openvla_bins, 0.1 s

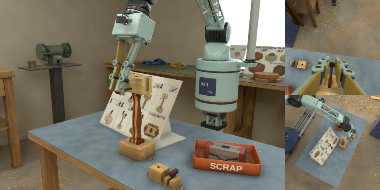R -84 -33 897, -26 96 -6, -74 -16 66, 16. Base. Camera 463, 0 -97 -23

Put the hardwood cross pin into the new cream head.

130 128 129 128 128 128 16 128 128 128
